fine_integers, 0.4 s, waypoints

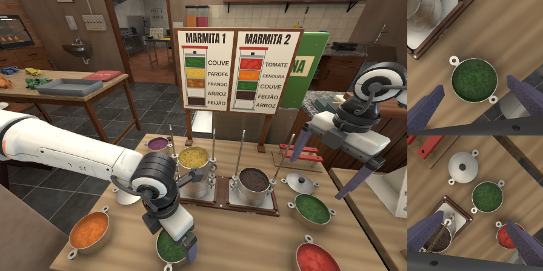R 440 -316 196, 1 1 -100, -90 -43 -1, 128. L 327 80 77, 0 0 -100, -69 -73 0, 128. Base. Head 0 37. Camera 157 0 548, 80 0 -61, 0 -100 0
43998,-31553,19565,-26521,16671,-5,12766,32656,8038,7697,29160,-11601,20,12755,0,0,0,-17,6506

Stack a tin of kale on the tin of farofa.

42323,-35971,11746,-26530,16796,-87,12800,32695,8062,7730,29190,-11548,14,12800,-6,-3,0,-24,6503
